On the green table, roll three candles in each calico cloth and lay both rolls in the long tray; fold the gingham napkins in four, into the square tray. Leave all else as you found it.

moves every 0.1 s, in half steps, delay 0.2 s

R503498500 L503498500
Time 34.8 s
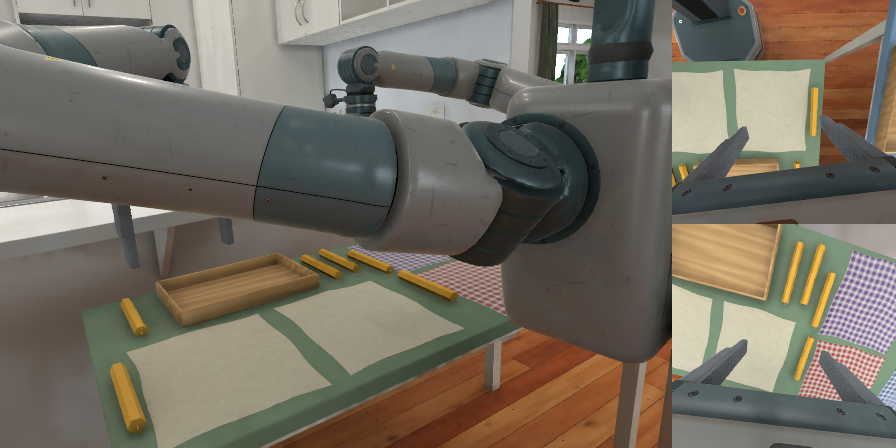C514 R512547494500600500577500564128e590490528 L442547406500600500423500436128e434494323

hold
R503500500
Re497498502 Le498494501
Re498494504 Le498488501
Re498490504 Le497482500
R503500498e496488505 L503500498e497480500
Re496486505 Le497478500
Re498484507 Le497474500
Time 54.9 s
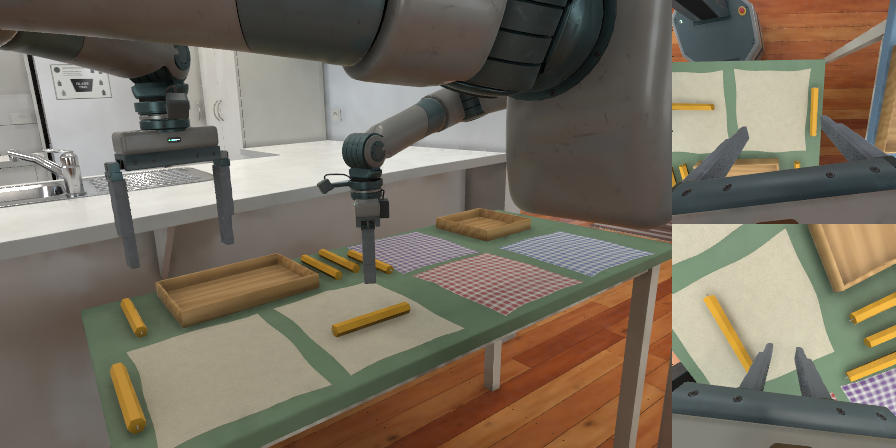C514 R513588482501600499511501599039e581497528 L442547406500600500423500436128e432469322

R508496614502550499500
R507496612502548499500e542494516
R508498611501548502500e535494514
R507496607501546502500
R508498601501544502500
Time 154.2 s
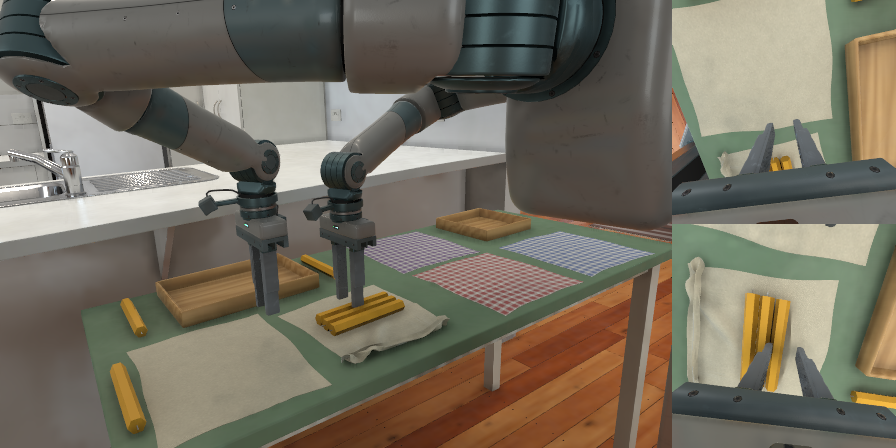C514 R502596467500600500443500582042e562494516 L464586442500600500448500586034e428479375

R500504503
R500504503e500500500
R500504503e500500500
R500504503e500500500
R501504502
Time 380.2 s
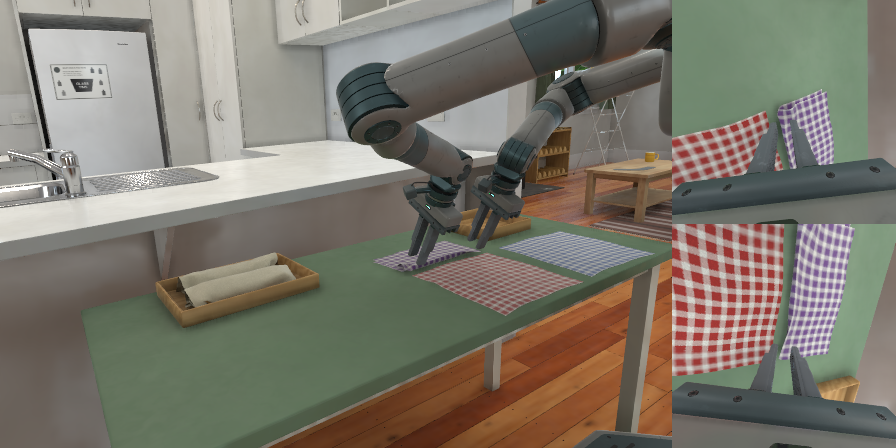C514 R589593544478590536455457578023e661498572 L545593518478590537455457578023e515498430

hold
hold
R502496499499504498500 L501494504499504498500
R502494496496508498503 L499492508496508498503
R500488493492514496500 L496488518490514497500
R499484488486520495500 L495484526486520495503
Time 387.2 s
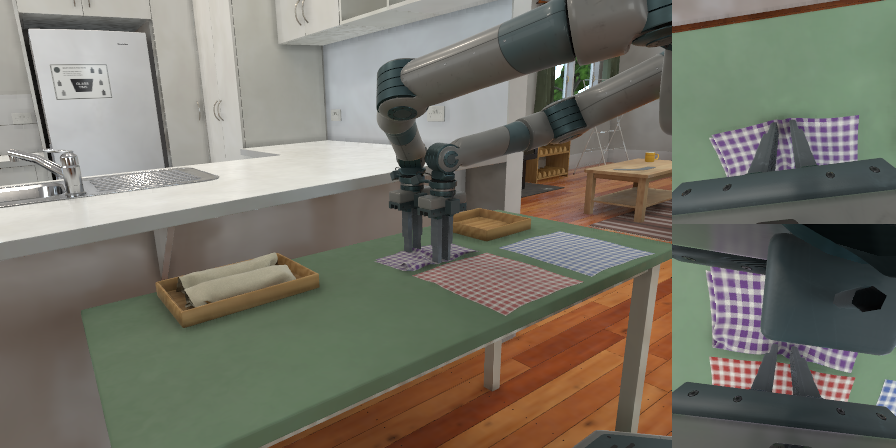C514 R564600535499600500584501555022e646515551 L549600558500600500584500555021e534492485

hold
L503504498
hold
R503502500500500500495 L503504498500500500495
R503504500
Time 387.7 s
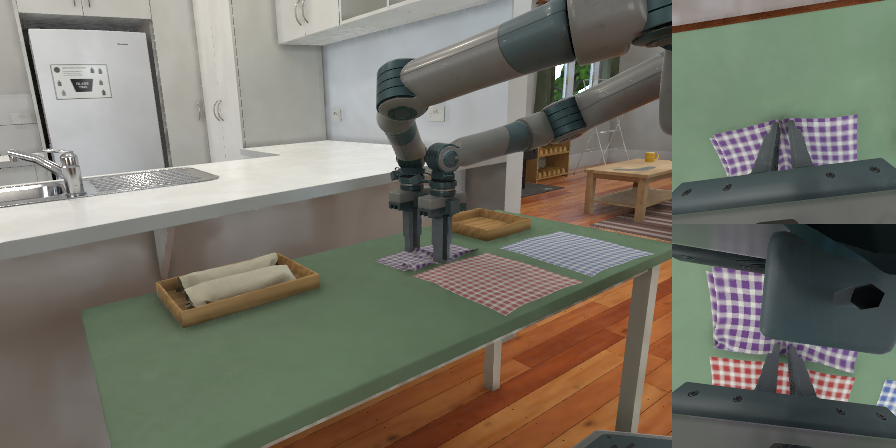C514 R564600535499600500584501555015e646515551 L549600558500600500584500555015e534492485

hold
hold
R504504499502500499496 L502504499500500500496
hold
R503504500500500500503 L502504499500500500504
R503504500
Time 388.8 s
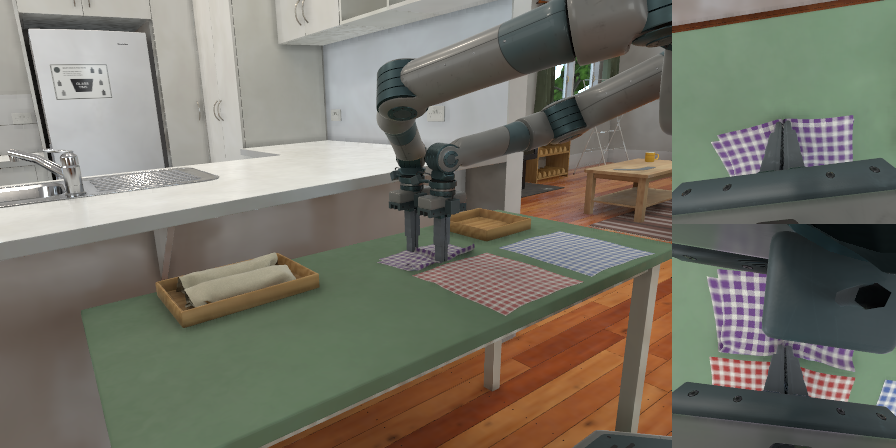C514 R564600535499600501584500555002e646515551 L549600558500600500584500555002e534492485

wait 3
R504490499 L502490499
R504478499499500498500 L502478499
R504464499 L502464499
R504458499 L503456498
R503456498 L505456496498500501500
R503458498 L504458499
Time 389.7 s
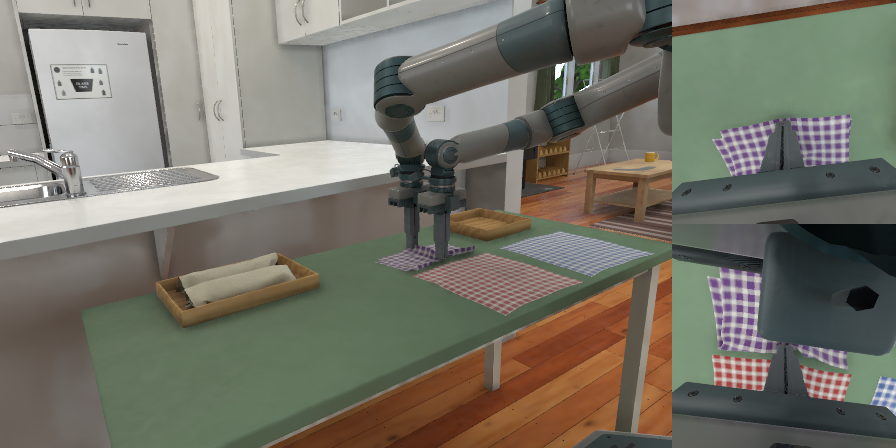C514 R564596535500600500584500555002e646513552 L549596558500600500584500555002e532490483

R502470499 L502470499
hold
hold
hold
hold
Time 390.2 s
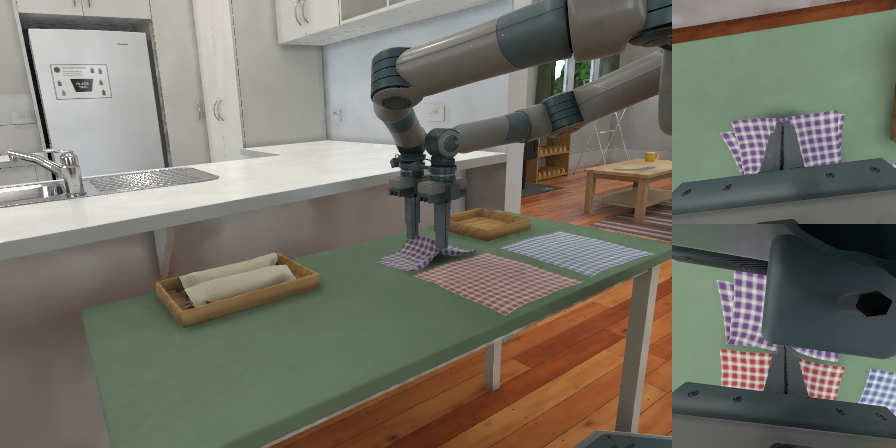C514 R564591534500600500584500555002e646511554 L549591558500600499584500555002e531487483

R504506499 L503506500
R504516499 L503516500
R504524499 L503526500
R502528499 L503528500503500500500
R502528499 L504528499
R502526499 L503526500
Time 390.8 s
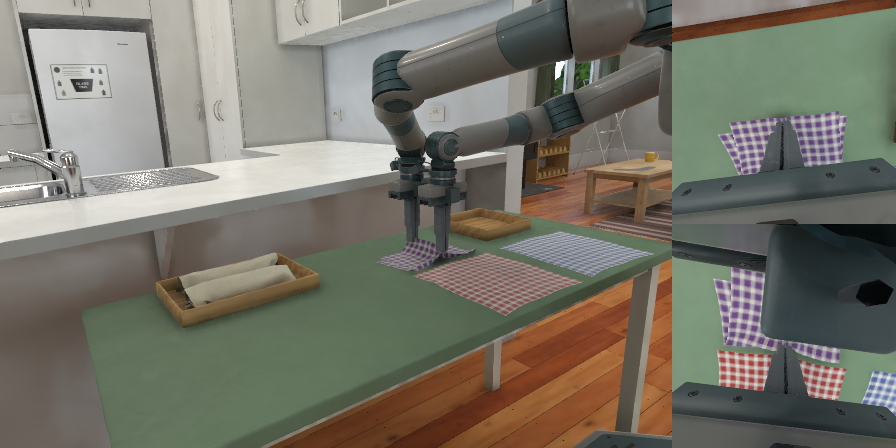C514 R564595534500600500584500555002e646513553 L549595558500600500584500555002e532489484

R503518500 L503518500
hold
hold
hold
hold
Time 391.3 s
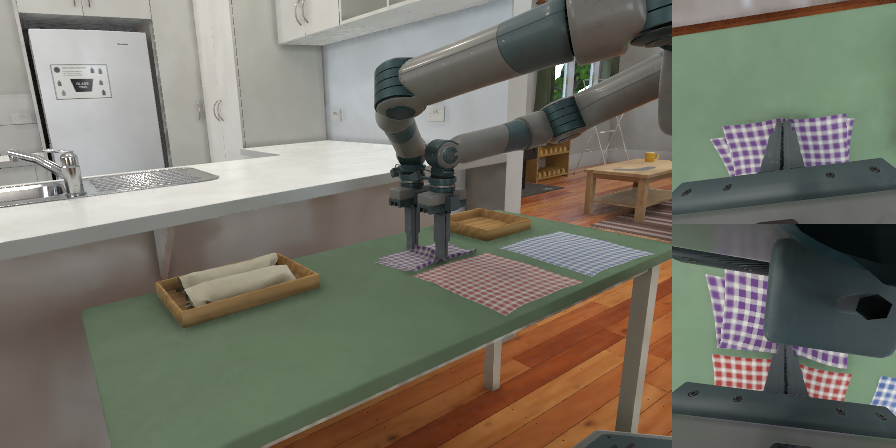C514 R564598534500600500584500555002e646514551 L549598558500600501584500555002e533491484

R502500499500502500510
R503500498500502500524 L502498496
R502498496
R503496498500500500506 L502498496498500501500
R503490498
R505486496 L503498498
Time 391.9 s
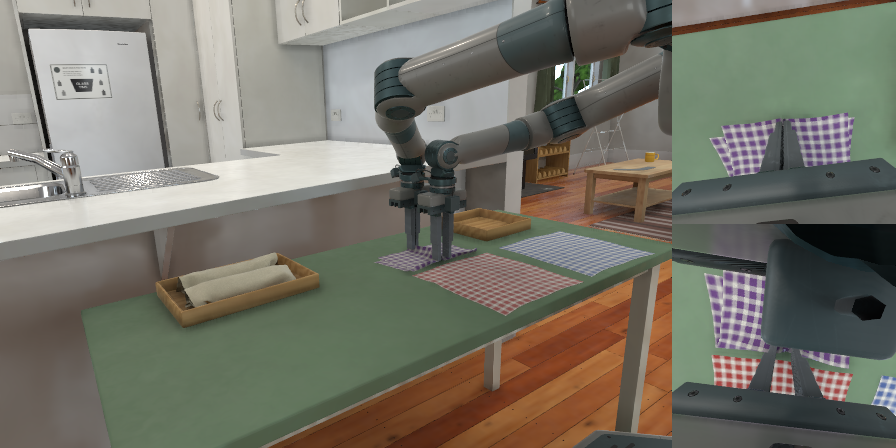C514 R564598534500600500584500554031e646515551 L549599558500600501584500555002e533491483

R506482495 L505498496
R508482491 L505498494
R509484488 L507498492
R510488487500500500503 L509498488e500496503
R511492484e501496504 L511498484
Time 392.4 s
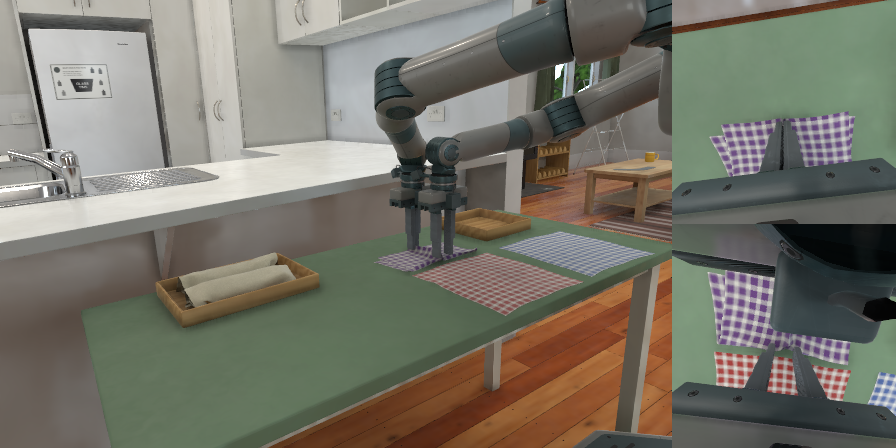C514 R565596533500600500584500554032e647514552 L549599557500600500584500555002e533491483

R512494483 L514498482
R514494482 L516498481499500498500
R512494483 L514500479
R512496486 L511500482
R509496488 L509500486500500500500
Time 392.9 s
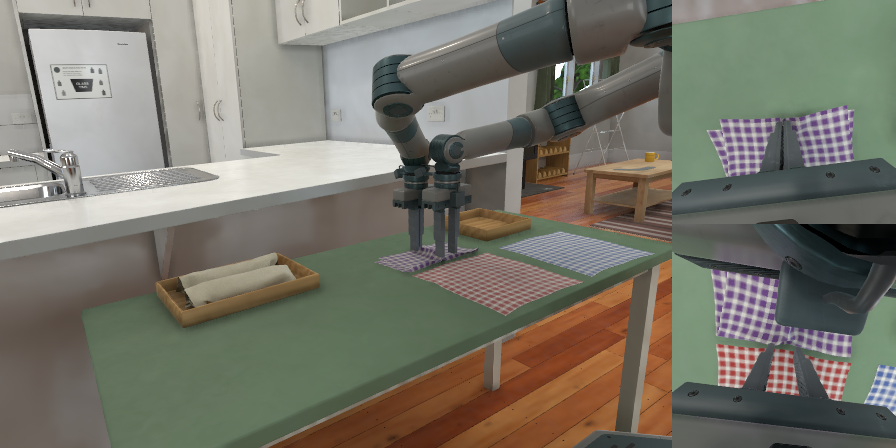C514 R567595530500600500584500554035e648513553 L551599554500600500583500555002e531490482

hold
hold
hold
hold
L503496500500500500510
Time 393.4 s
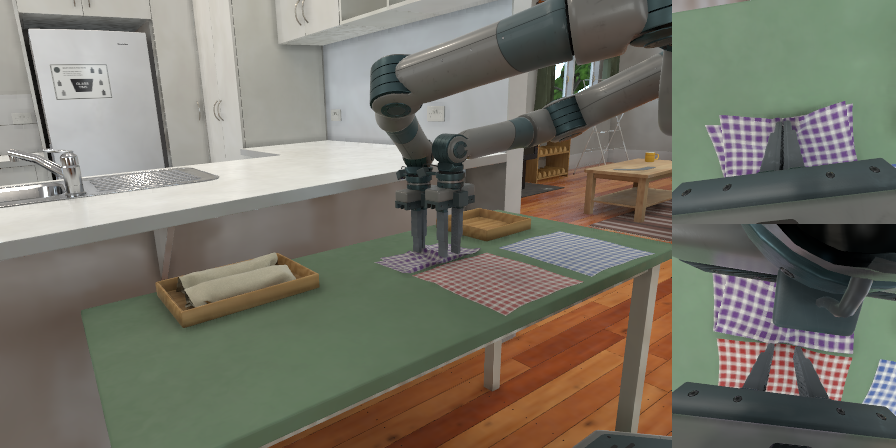C514 R568594528500600500584500554035e648514554 L552599552500600500584500555002e530490481

R504498499 L503496500501500502518
hold
L503494500501500502508
R503496500 L503488500
R501496502 L501482502500500500504
R501496504 L500478503
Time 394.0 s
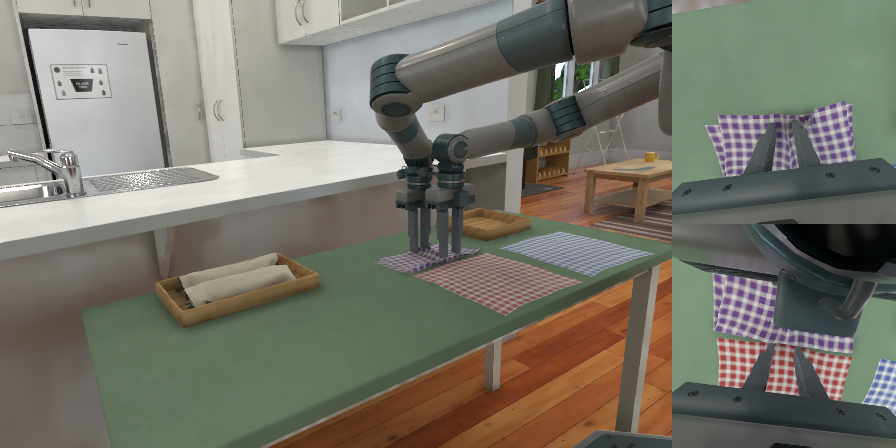C514 R568594528500600500584500554035e648514554 L553599552500600500583500555028e530490481

R499498506 L498480504
R496498508 L496486511
R494500512 L490494517
R490500517 L486498525
R490500520 L482502529500500500503
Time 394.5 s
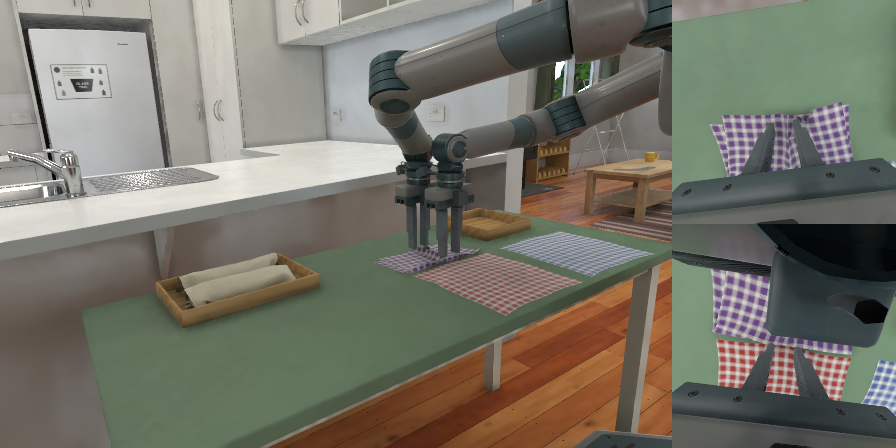C514 R567594530500600500584500554035e648514554 L552596553500600500584500555032e530488481

R490500517 L483502528
R492500513 L487500522
R496498508 L494500515
L498498507
hold
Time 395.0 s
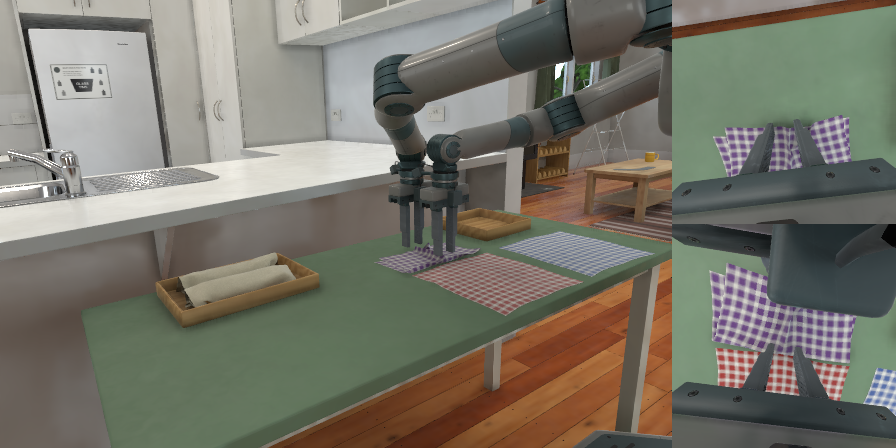C514 R565595533500600500584500554035e647513553 L548596559500600500584500555035e533490484

hold
R502498499
hold
R502502499500498500500 L503498500500500500488
R503506498 L502502503
R502512496500498500497 L504506505500500500480
R502518496 L504510505
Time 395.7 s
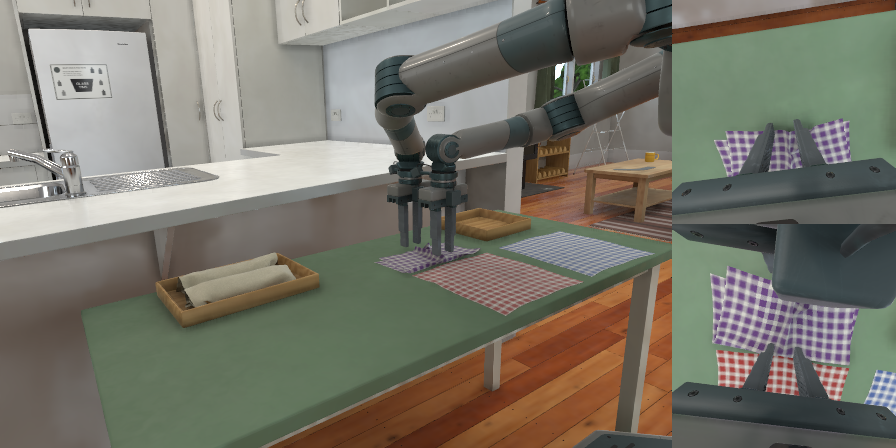C514 R565595534500600500584500555035e647513552 L548596560500600500584500555023e533490485

R502518496 L502510503
R503516498 L503510500
R502512499 L503508500501500502497
R503508500 L503506500
R503504500 L503504500
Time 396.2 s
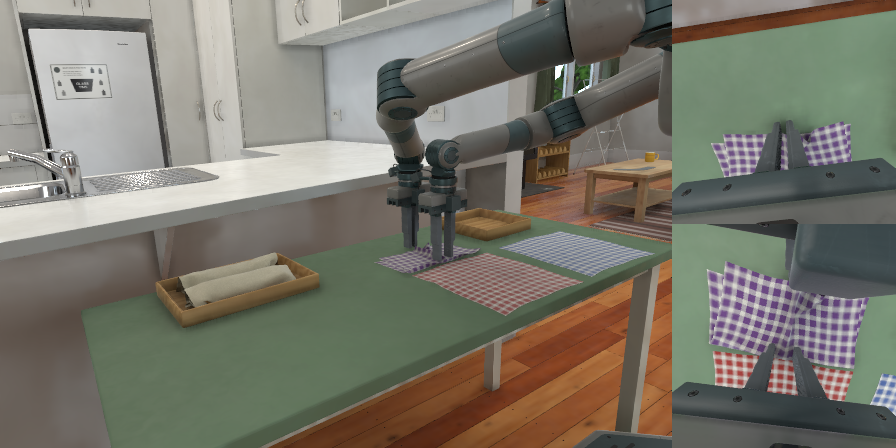C514 R565598533501600500583500555032e646515551 L548598560500600500584500555010e534492486

hold
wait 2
R502498499
R502502499
R502504499
R502506499
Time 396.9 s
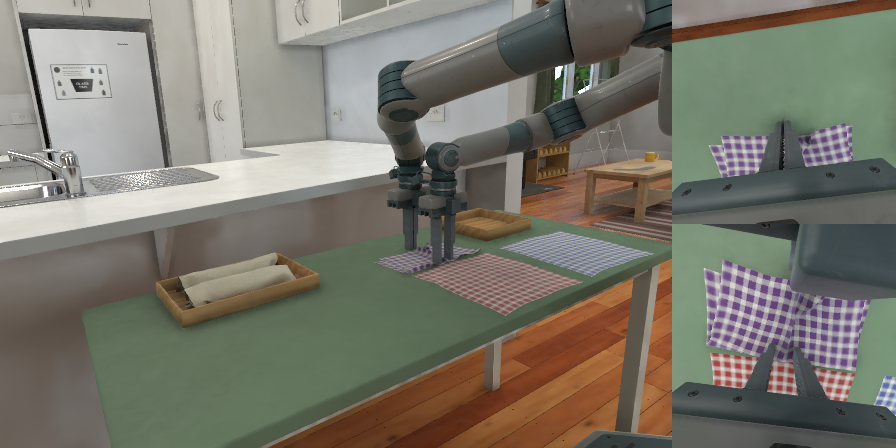C514 R565600533501600500583500555032e646515550 L548600561500600500584500555003e535493486

R503506500500500503493
hold
hold
R503504500500500500500
R503504500500500500495
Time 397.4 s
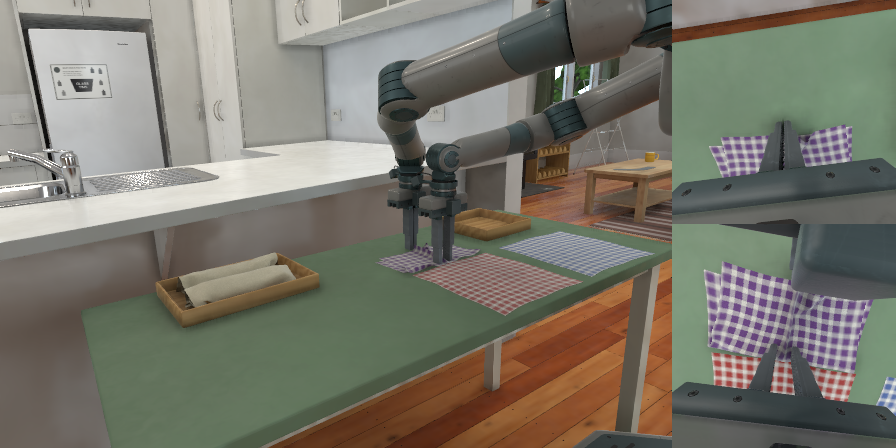C514 R565600533500600500583501555025e647516550 L548600560500600500584500555003e535493486

hold
R504504499500500500494
hold
R504504499500500500495
hold
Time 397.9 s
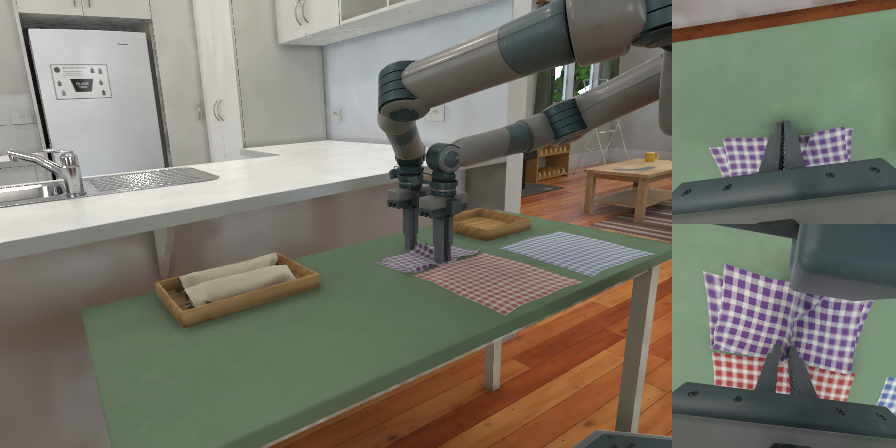C514 R565600533500600500583500555015e646516550 L548600561500600500584500555003e535493486

R503504500500500500495
hold
hold
hold
hold
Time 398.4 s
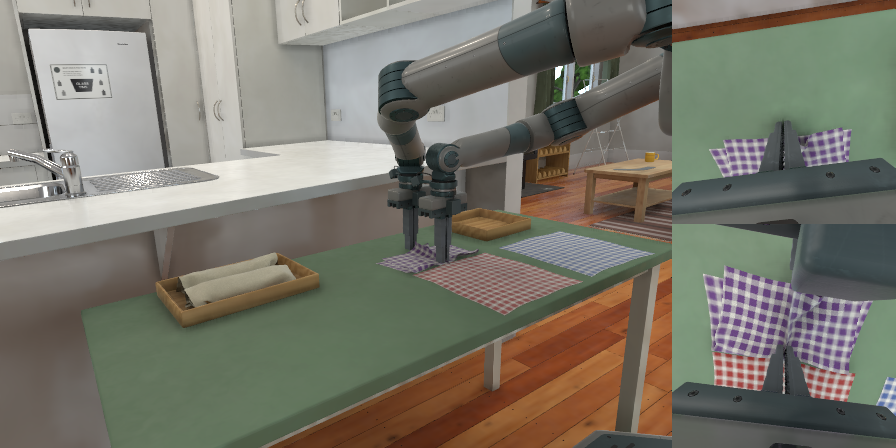C514 R564600533500600499583500556004e646516550 L548600561500600500584500555003e535493486

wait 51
L505498496
L508498494
L511498492499500498500
L513498490
L513500488e500498500
L515500486
L514498485
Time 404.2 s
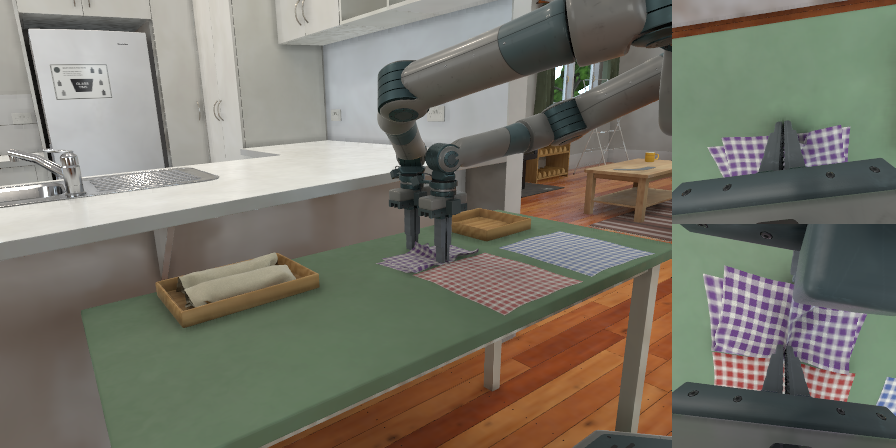C514 R564600533500600499583500556004e646516550 L549600559500600500584500555003e534493485

L512498483
L509498486
L508500487500500500506
L504500492
L500500493500500500509
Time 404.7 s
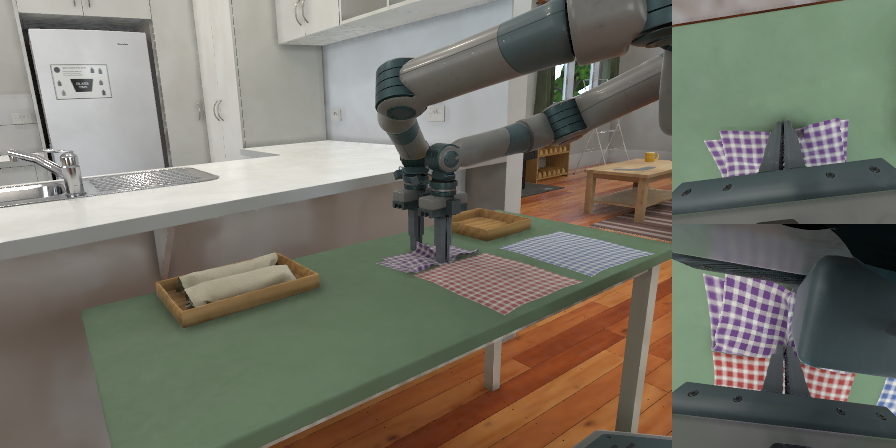C514 R564600533500600499583500556004e646516550 L552600556500600500584500555003e533492484

L498498494
L495498494500500500510
L492498493
L492498493500500500505
L492498493
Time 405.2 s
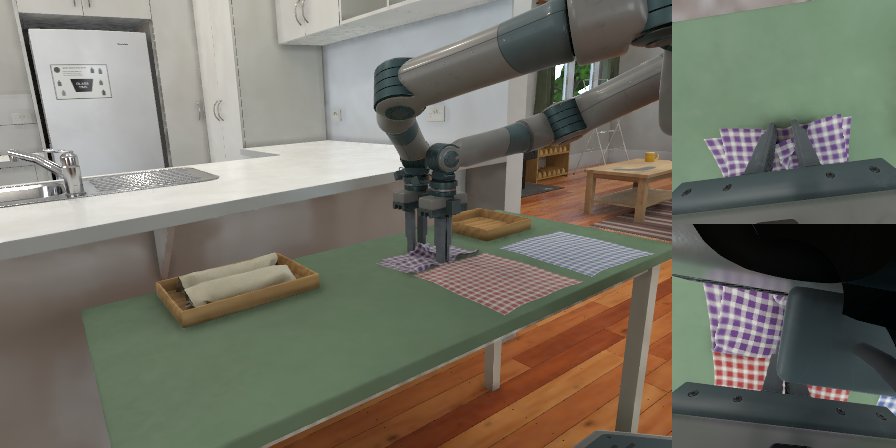C514 R564600533500600499583500556004e646516550 L551600555500600500584500555027e532492482

hold
L498498497
hold
hold
hold
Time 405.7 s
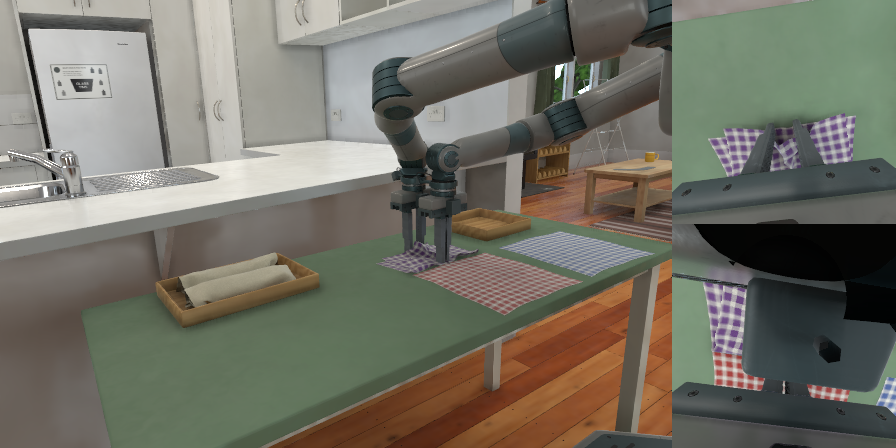C514 R564600533500600499583500556004e646516550 L549600554500600500584500555032e531492482

L499498496498500501500
L498498491
hold
hold
L500498497
hold
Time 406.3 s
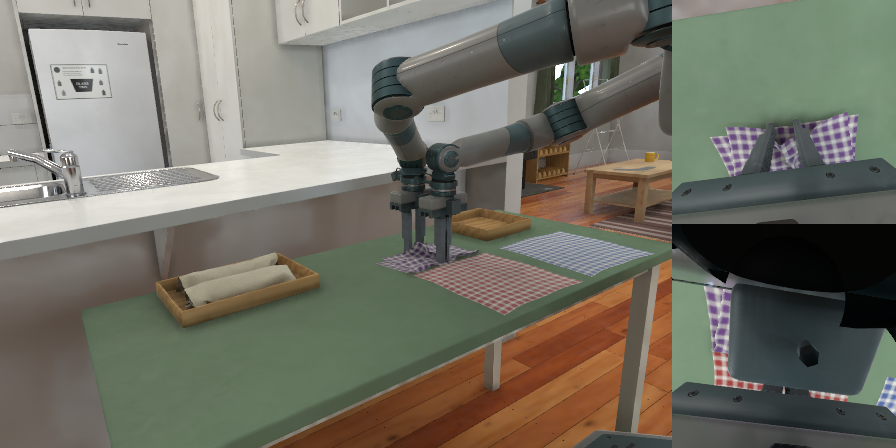C514 R564600533500600499583500556004e646516550 L549600553500600499584500555032e531491481

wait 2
L503500500
L503502500
L503504500
L502504499
L502506499501500502492
hold
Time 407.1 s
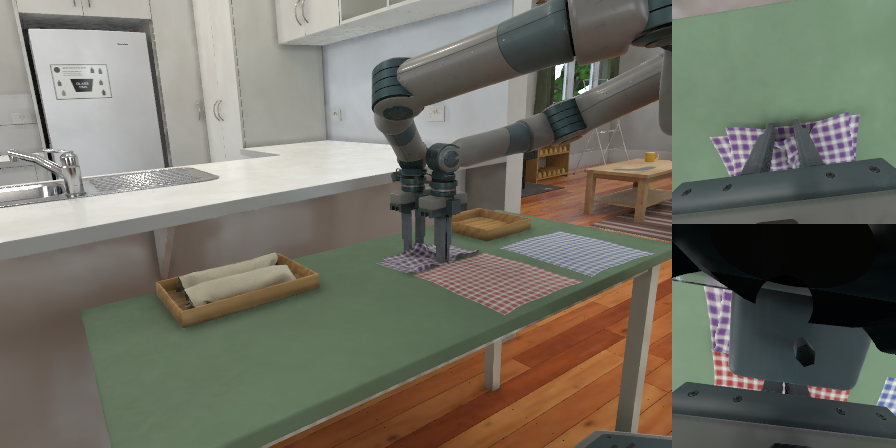C514 R565600533500600499583500556004e646516550 L549600553500600499584500555032e531492481

hold
hold
L502504499500500500496
hold
hold
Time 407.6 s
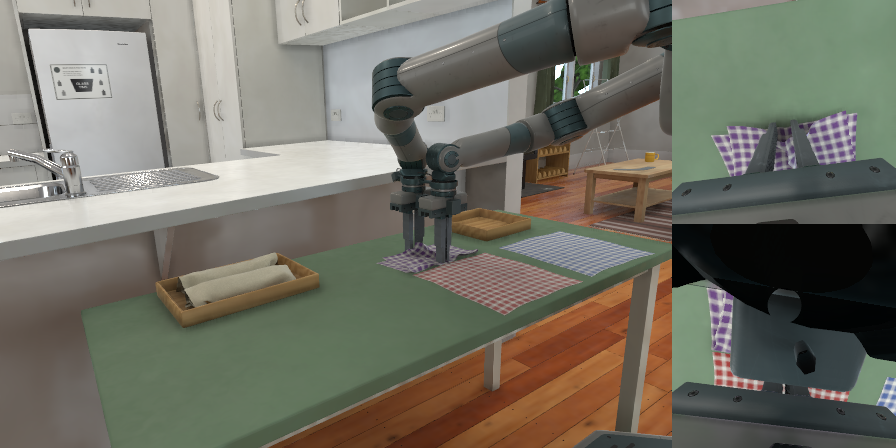C514 R565600533500600499583501556004e646516550 L549600553500600500584500555021e531492481

hold
L500504497498500501494
hold
hold
hold
L500502497500500500495
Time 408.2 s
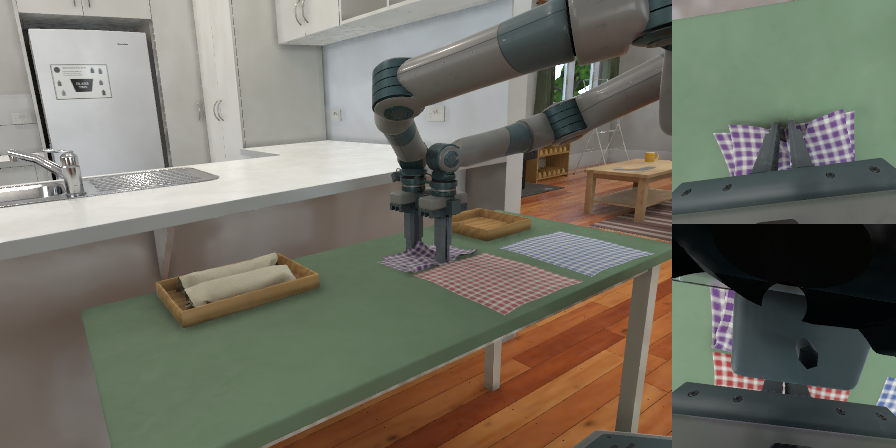C514 R565600533500600499583500556004e646516550 L549600553500600499584500555015e531492481

hold
L502504499
hold
L502504499501500502497
L502504499501500502497
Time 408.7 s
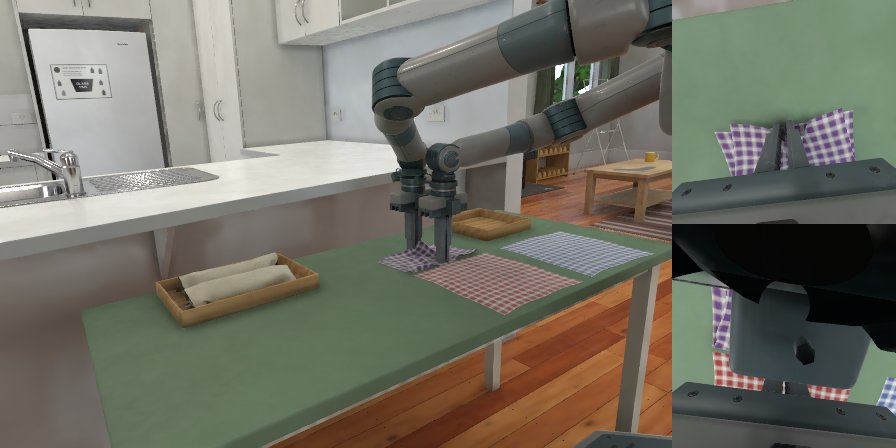C514 R565600533500600499583500556004e646516550 L549600553500600499584500555010e531492481

L500504497500500500503
hold
L500504497498500501495
hold
hold
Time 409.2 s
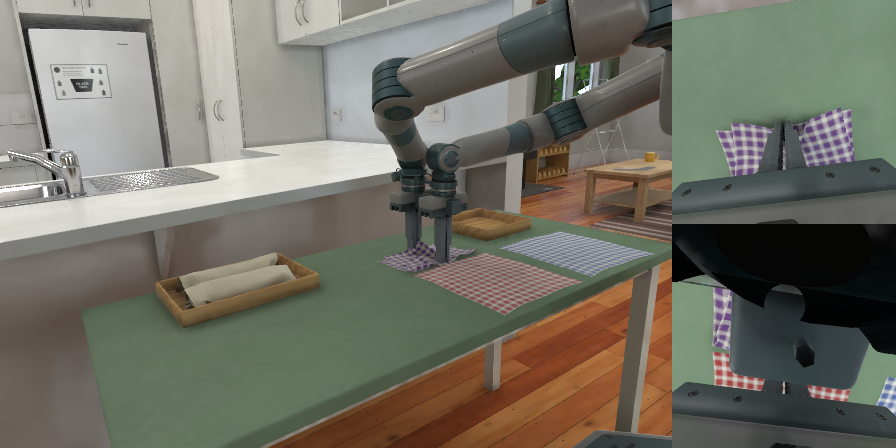C514 R565600533500600499583500556004e646516550 L549600553500600500584500555005e531492481

hold
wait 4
R504492499 L502494499
R504482499 L500482500
R503472500503502500500 L501472502
R504466499 L502464503502500499500
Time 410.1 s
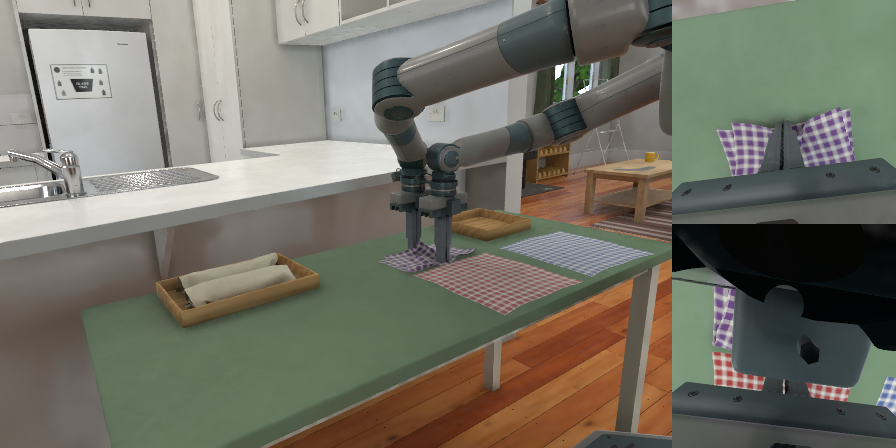C514 R565600533500600499583500555004e647516551 L549600553500600499584501555002e531492481

R504464499500502500495 L502462503
R504466499500500500500 L501464504
R503466498500500500500 L501464504
R503468498 L500468503
R503474498 L501476502
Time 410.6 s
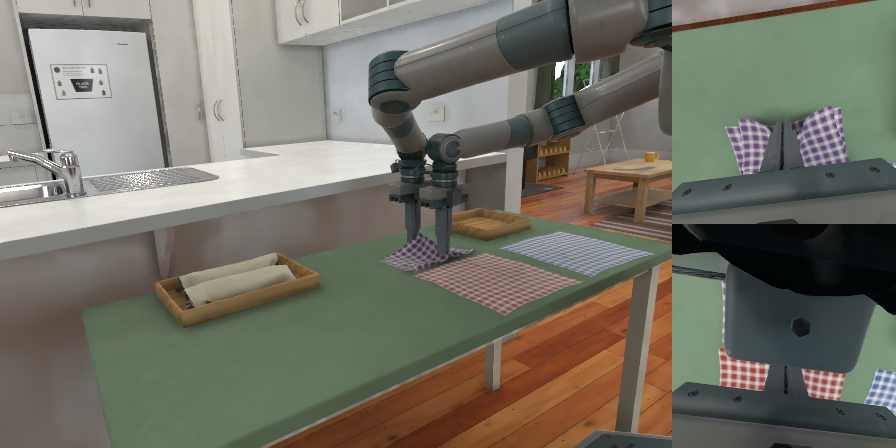C514 R565593533500600500584500555002e647513553 L548593554500600500584500555002e529488480

hold
L503492500
hold
hold
hold
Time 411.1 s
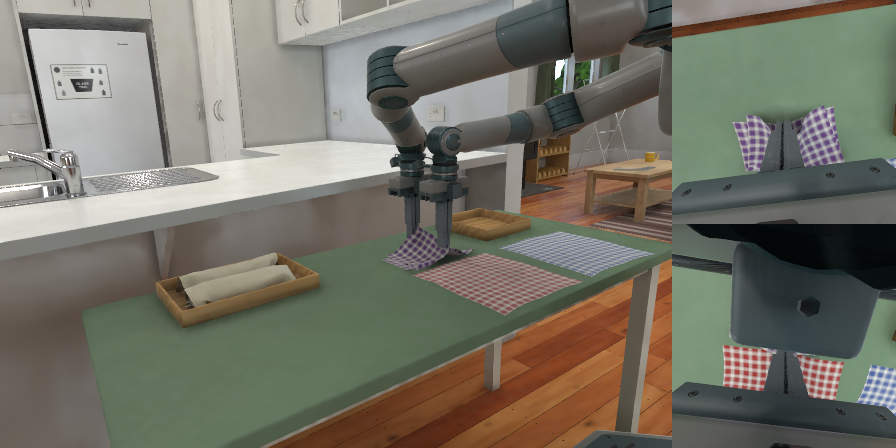C514 R565590533500600500584500555002e647512554 L548590555500600500584500555002e529486480

R502492499 L503492500
R502486499500498500500 L501484502
R502474499500496500500 L500472503501498502500
R503462498 L500462503501496502500
R503452498499494498500 L500452503501494502500e496472501
R503446498499494498500 L500446503500494500500
R503444498 L501442504500494500500
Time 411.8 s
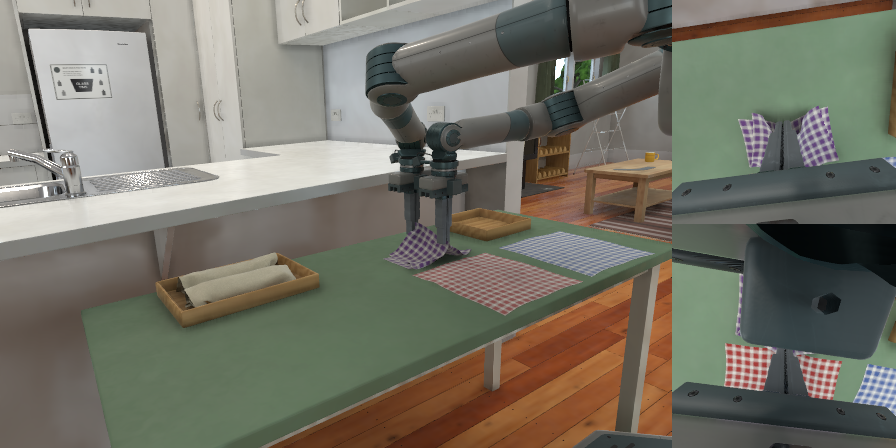C514 R565586533500600501583500556002e647509555 L548586555500600500583500556002e528483479

R503444498500496500500e494468512 L501442504
R506444498 L502442503
R507442500 L504440505
R510440500 L506438505
R511438502 L506434508
